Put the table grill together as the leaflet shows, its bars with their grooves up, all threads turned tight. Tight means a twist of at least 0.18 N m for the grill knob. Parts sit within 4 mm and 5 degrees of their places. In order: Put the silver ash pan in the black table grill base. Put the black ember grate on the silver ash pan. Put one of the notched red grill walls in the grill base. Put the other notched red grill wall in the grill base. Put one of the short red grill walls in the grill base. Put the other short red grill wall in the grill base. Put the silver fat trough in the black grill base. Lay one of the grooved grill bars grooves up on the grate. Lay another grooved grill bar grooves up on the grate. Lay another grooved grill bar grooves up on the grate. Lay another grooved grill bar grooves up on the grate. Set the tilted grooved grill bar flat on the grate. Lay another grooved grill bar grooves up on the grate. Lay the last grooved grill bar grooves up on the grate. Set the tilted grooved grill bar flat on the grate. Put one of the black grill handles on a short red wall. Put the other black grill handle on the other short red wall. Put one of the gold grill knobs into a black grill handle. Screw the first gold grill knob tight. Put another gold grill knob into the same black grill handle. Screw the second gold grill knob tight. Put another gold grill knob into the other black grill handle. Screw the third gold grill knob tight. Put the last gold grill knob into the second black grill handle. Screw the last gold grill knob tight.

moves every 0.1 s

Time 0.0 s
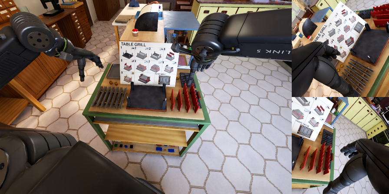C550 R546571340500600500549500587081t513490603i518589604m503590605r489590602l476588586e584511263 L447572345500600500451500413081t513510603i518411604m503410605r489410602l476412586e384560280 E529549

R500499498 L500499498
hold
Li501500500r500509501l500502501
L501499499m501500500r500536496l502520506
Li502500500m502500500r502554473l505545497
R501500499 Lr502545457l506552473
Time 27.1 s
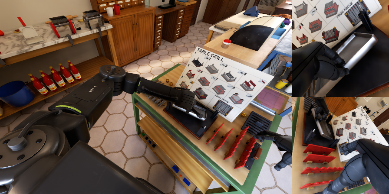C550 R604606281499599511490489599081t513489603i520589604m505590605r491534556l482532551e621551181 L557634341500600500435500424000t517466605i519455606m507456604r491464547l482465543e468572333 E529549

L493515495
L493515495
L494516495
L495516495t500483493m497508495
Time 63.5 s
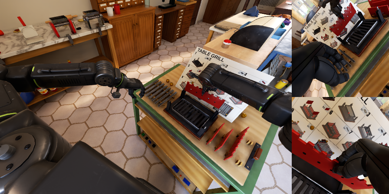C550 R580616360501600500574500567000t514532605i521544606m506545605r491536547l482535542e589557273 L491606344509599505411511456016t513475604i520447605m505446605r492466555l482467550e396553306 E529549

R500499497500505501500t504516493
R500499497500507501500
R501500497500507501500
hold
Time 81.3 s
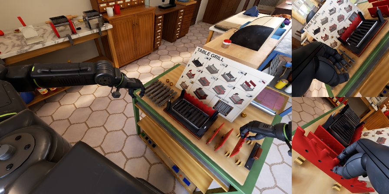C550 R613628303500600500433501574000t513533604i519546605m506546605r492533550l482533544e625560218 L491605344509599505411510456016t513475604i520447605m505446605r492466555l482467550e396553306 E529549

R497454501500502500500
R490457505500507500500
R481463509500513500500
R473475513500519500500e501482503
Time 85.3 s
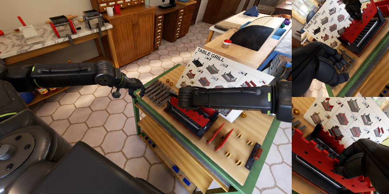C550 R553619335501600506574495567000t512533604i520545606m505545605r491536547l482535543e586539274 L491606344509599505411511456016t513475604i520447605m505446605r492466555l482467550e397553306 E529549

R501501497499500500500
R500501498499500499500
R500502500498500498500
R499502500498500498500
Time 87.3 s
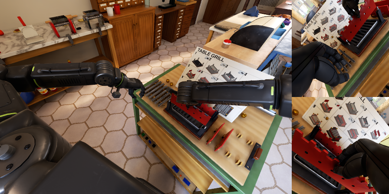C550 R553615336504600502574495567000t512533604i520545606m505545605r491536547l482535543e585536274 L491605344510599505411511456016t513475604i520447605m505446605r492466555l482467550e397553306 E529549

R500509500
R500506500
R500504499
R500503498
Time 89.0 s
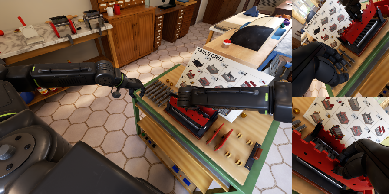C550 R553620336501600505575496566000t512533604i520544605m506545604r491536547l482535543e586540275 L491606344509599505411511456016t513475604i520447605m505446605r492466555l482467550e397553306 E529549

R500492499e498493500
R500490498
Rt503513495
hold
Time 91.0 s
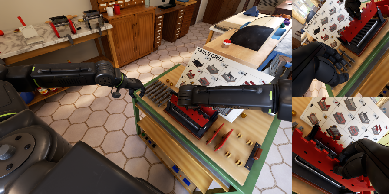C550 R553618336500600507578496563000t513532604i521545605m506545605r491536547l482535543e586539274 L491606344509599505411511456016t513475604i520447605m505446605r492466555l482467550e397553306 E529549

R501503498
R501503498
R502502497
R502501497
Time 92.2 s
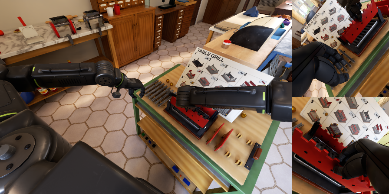C550 R553620336502600504578496563000t513533604i521545605m506545604r491536547l482535543e585540275 L491606344509599505411511456016t513475604i520447605m505446605r492466555l482467550e397553306 E529549

R500495499
R500492499
R500490499
R499491498
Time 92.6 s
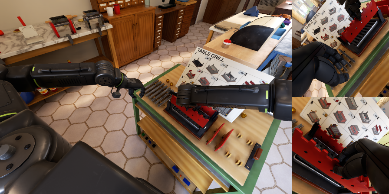C550 R553618335502600504578496563000t514533604i521545605m506545605r491536547l482535543e585539274 L491606344509599505411511456016t513475604i520447605m505446605r492466555l482467550e397553306 E529549

hold
hold
hold
Rt502513496i497492497
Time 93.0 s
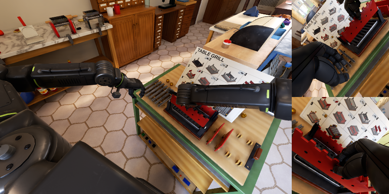C550 R553617335502600504578496563000t514533604i521545605m506545605r491536547l482535543e585539274 L491606344509599505411511456016t513475604i520447605m505446605r492466555l482467550e397553306 E529549

hold
R501497498502499501500
R502496498504497502500
R502498498
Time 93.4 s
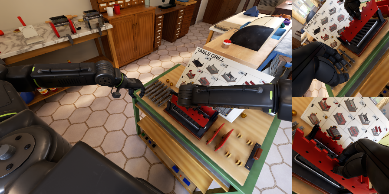C550 R553617335501600507576495564000t513532605i519545606m506545604r491536547l482535543e586538274 L491606344510599505411511456016t513475604i520447605m505446605r492466555l482467550e397553306 E529549

R502501498
R501503498
R500503499e497501502
R500503498e497501502
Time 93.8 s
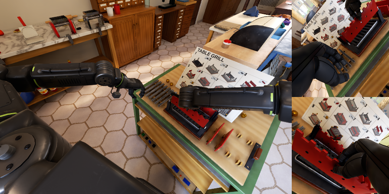C550 R553618335500600507576495565000t513532605i519545606m506545604r491536547l482535543e587539273 L491606344509599505411511456016t513475604i520447605m505446605r492466555l482467550e397553306 E529549

R501503498e497501502
R502502496
R502501496
R502501497
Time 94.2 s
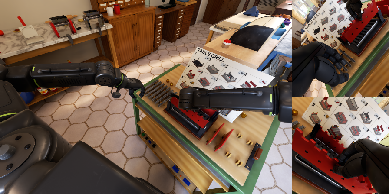C550 R554619335500600507576495565000t514533605i519545606m506545604r491536547l482535543e587539273 L491606344510599505411511456016t513475604i520447605m505446605r492466555l482467550e397553306 E529549

R501502498499500499500t500513495i499493497m499495498
R500503499498500498500
R499503500497500498500
hold
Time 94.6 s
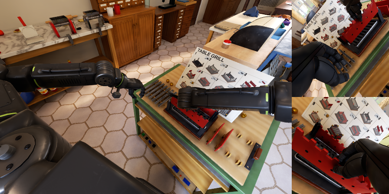C550 R554620336502600505576495565000t513533604i520545605m506545605r491536547l482535543e586540275 L491606344510599505411511456016t513475604i520447605m505446605r492466555l482467550e397553306 E529549

R500503499499500499500
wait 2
R500501499
R500500499
R500500499499498500500
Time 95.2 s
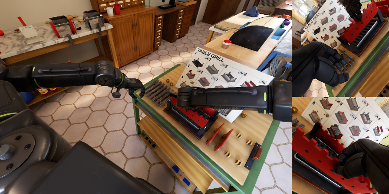C550 R554620336503600505576495565000t513533604i520545605m505545605r491536547l482535543e585540275 L491606344509599505411511456016t513475604i520447605m505446605r492466555l482467550e397553306 E529549

R499500499499496501500
hold
R499500499500497501500
hold
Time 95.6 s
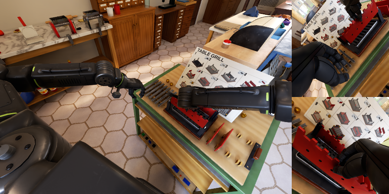C550 R553620336502600504573496568000t513533604i520545605m505545605r491536547l482535543e585540274 L491606344509599505411511456016t513475604i520447605m505446605r492466555l482467550e397553306 E529549

hold
hold
R500498499
R500496498
hold
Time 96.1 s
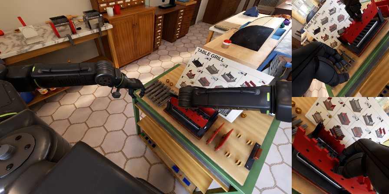C550 R553619336501600504573496568000t513533605i520545605m505545605r491536547l482535543e586539274 L491606344509599505411511456016t513475604i520447605m505446605r492466555l482467550e397553306 E529549

R501496499t499513495
hold
hold
hold
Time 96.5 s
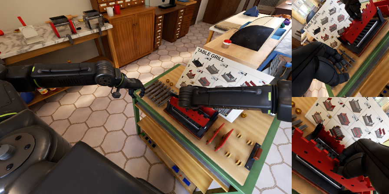C550 R553619336501600504573496568000t512533604i520545605m505546605r491536547l482535543e586539274 L491606344509599505411511456016t513475604i520447605m505446605r492466555l482467550e397553306 E529549

R500498498500501499500
R500498498501502499500
R500498498501503499500
R500498498501503500500
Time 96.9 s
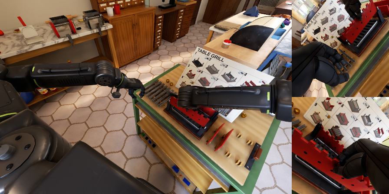C550 R553619335502600504574495567000t512533604i520545605m505546605r491536547l482535543e585539274 L491606344509599505411511456016t513475604i520447605m505446605r492466555l482467550e397553306 E529549

hold
hold
hold
R500499498
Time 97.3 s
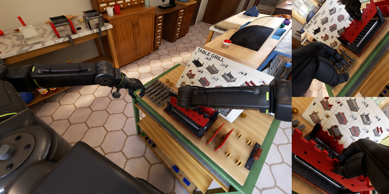C550 R553619335502600505575495566000t512533604i520545605m505546605r491536547l482535543e585539274 L491606344509599505411511456016t513475604i520447605m505446605r492466555l482467550e397553306 E529549

hold
R499499498
R500499498
R500500498
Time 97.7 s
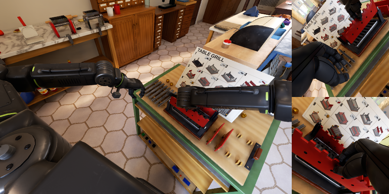C550 R553619335502600505575495566000t512533604i520545605m505546605r491536547l482535543e585539274 L491606344509599505411511456016t513475604i520447605m505446605r492466555l482467550e397553306 E529549

R500501498
hold
hold
hold
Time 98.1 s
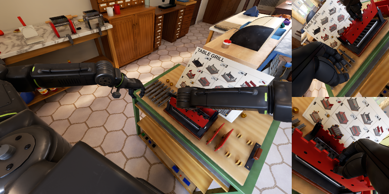C550 R553620335502600505575495566000t512533604i520545605m505546605r491536547l482535543e585540274 L491606344509599505411511456016t513475604i520447605m505446605r492466555l482467550e397553306 E529549

R501499499501501500500
hold
R502499499501502500500
hold
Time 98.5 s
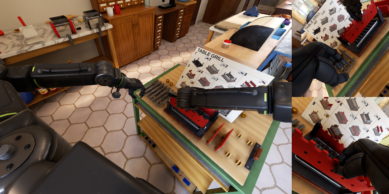C550 R553620335503600505576495565000t512533604i520545605m505546605r491536547l482535543e585540275 L491606344509599505411511456016t513475604i520447605m505446605r492466555l482467550e397553306 E529549

hold
hold
hold
R500500499
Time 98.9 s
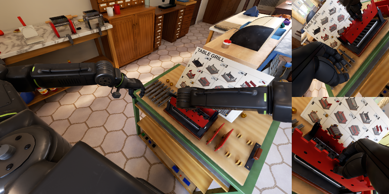C550 R553620335503600505577495564000t512533604i520545605m505546605r491536547l482535543e585540275 L491606344509599505411511456016t513475604i520447605m505446605r492466555l482467550e397553306 E529549

R500501499
R500502498
hold
hold
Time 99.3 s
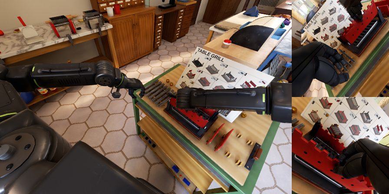C550 R553621335503600505577495564000t512533604i520545605m505546605r491536547l482535543e585541275 L491606344509599505411511456016t513475604i520447605m505446605r492466555l482467550e397553306 E529549

Rm499494496
R501498499
hold
R501499499
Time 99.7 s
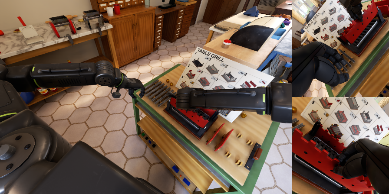C550 R553621335503600505577495564000t512533604i520545605m505546605r491536547l482535543e585541275 L491606344509599505411511456016t513475604i520447605m505446605r492466555l482467550e397553306 E529549

R500501499499501499500
R499505499
R499510499499500499500e492505505
R500515499499500499500
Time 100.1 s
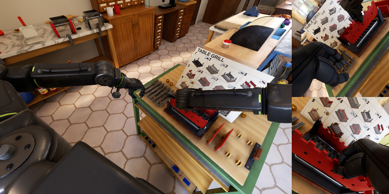C550 R553623335503600504577495564000t512533604i520545605m505546605r491536547l482535543e584542276 L491606344509599505411511456016t513475604i520447605m505446605r492466555l482467550e397553306 E529549

R500519499
R500522498
R500523498
R501522498501500500500
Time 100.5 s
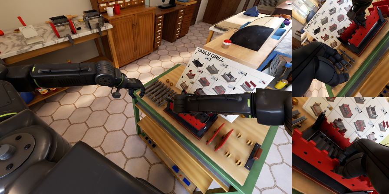C550 R553631335504600503577495564000t512533604i520545605m505546605r491536547l482535543e582547277 L491606344509599505411511456016t513475604i520447605m505446605r492466555l482467550e397553306 E529549

R500518498
R500513499
R500508499
R501505499
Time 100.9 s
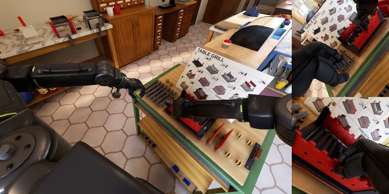C550 R553637336504600504577494564000t512533604i520545605m505546605r491536547l482535543e581551278 L491606344509599505411511456016t513475604i520447605m505446605r492466555l482467550e397553306 E529549

R501502498
hold
hold
R500500499t500506498i499496499m500497499
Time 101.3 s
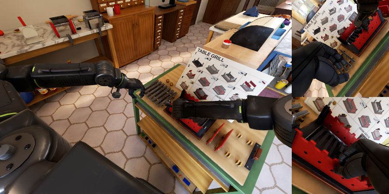C550 R553637336504600504577494564000t512533604i520545605m505546605r491536547l482535543e581552278 L491606344510599505411511456016t513475604i520447605m505446605r492466555l482467550e397553306 E529549

Rt499500500i500499500m500499500
Rt500499500i500501500m500501500
Rt500499500i500502500m500502500
Rt500498500i500503500m500503500
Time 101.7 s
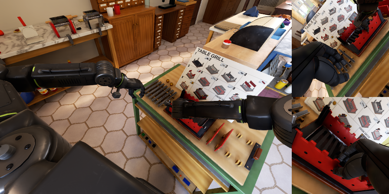C550 R553638336504600504577494564004t512531605i520547606m505547605r491536547l482535543e581552278 L491606344509599505411511456016t513475604i520447605m505446605r492466555l482467550e397553306 E529549

Rt500498500i500503500m500503500
Rt500493500i500507500m500507500r500500501l500500502
R501499498t501494500m500505500r500498505l500499503
Ri500505500l500498505
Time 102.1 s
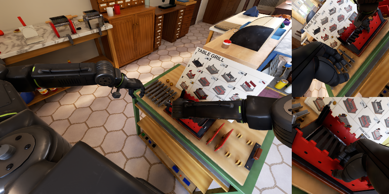C550 R553638336504600504577494564016t512525605i520553606m505554605r491534550l482534545e581552278 L491606344509599505411511456016t513475604i520447605m505446605r492466555l482467550e397553306 E529549

Rr500499503
Rr500500502l500500502
Rr500500502l501500501
R500489499m500501501l501500501e499491500
R500472499r500500502e503480498
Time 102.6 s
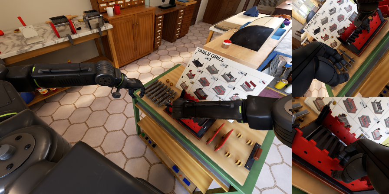C550 R553637335504600504577494564018t513524605i520554606m505554605r491534554l482533548e581551278 L491606344509599505411511456016t513475604i520447605m505446605r492466555l482467550e397553306 E529549

R504460496500496500500m500501500r500500502l500500501e511470493
R511458491499489500500l500500501e523467485
R518468487499482500500l500500501e530470479
R522481485499478500500e538485474
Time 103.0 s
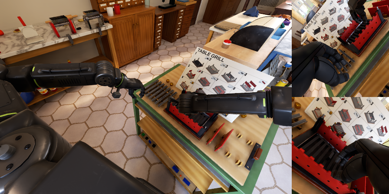C550 R556624334504600504570494572018t513524605i520554606m505555605r491534555l482533549e588540273 L491606344510599505411511456016t513475604i520447605m505446605r492466555l482467550e397553306 E529549

R524492484499477500500e539496472
R524496484499477500500
R524498483499476500500
R523497483499476500500e535501466
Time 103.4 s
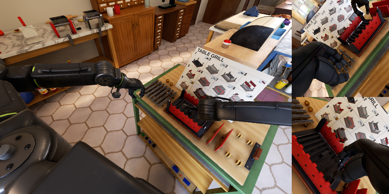C550 R564621328503600504546495588018t513524605i520554606m505555605r491534555l482533550e601538263 L491606344510599505411511456016t513475604i520447605m505446605r492466555l482467550e396553306 E529549

R523497483499476500500e534504464
R524498483499477501500e530504464
R524498484499477501500e528505463
R524498484499477500500e525508463
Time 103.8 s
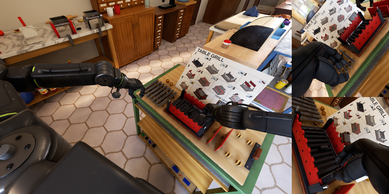C550 R572621323502600503519496598018t513524605i520554606m505555605r491534555l482533550e612539250 L491606344510599505411511456016t513475604i520447605m505446605r492466555l482467550e396553306 E529549

R524497484499476500500e523507462
R524498483499476500500e518505466
R524497484499476500500e515501468
R524497484498477500500e511499473
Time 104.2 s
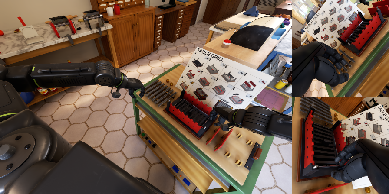C550 R581620318501600502490498599018t513524605i520554606m505555605r491534555l482533550e619541238 L491606344510599505411511456016t513475604i520447605m505446605r492466555l482467550e396553306 E529549

R524497484499476500500e509499475
R523497484499476500500e509504475
R524497484499476500500e508511478
R523498484499476500500
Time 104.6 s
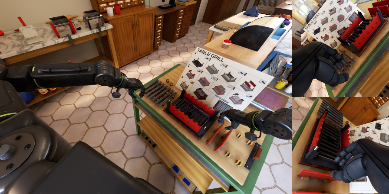C550 R589619312501600501462499593018t513524605i520554606m505555605r491534555l482533550e623542228 L491606344510599505411511456016t513475604i520447605m505446605r492466555l482467550e396553306 E529549

R523501484499476500500
R522507484499476501500
R518519486499479501500
R512534490500486500500
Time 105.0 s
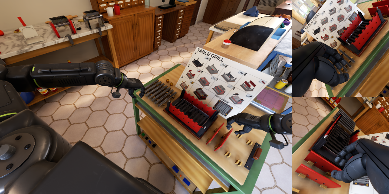C550 R597622307500600500438500578018t513524605i520554606m505555605r491534555l482533550e624550223 L491606344509599505411511456016t513475604i520447605m505446605r492466555l482467550e396553306 E529549

R506535495
R502523498
R500509499500499500500
hold
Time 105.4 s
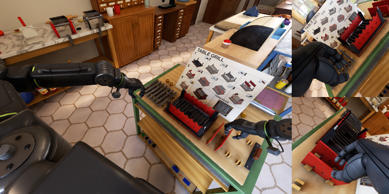C550 R599631306500600500433500575018t513524605i520554606m505555605r491534555l482533550e624556224 L491606344509599505411510456016t513475604i520447605m505446605r492466555l482467550e396553306 E529549

hold
hold
R499506500
R499513501e498506507
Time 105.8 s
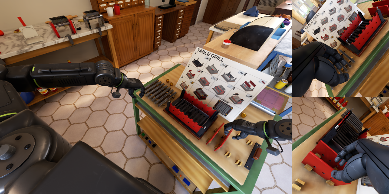C550 R599632306500600500433500574018t513524605i520554606m505555605r491534555l482533550e624556224 L491606344509599505411511456016t513475604i520447605m505446605r492466555l482467550e396553306 E529549

R499519500e498507507
R499519500
R499517499
R499512499
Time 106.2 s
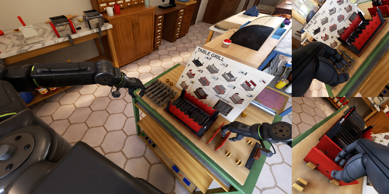C550 R598638307500600500433500574018t513524605i520554606m505555605r491534555l482533550e623559226 L491605344509599505411511456016t513475604i520447605m505446605r492466555l482467550e396553306 E529549

R500509499
R500505499
R500503499
hold
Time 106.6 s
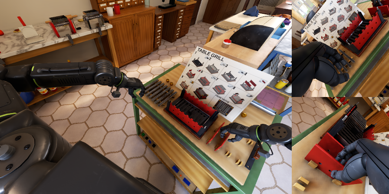C550 R598640307500600500433500574018t513524605i520554606m505555605r491534555l482533550e623560227 L491605344509599505411511456016t513475604i520447605m505446605r492466555l482467550e396553306 E529549

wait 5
R499499500
hold
hold
hold
Rt500504500i500497500m500498500
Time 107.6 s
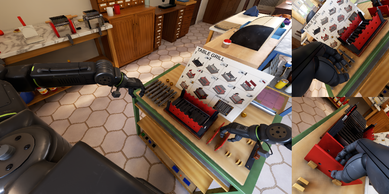C550 R598640307500600500433500574018t513524605i520554606m505555605r491534555l482533550e623560227 L491605344509599505411511456016t513475604i520447605m505446605r492466555l482467550e396553306 E529549

Rt500506500i500494500m500495500
hold
Rt500506500i500494500m500495500
Rt500505500i500494500m500495500
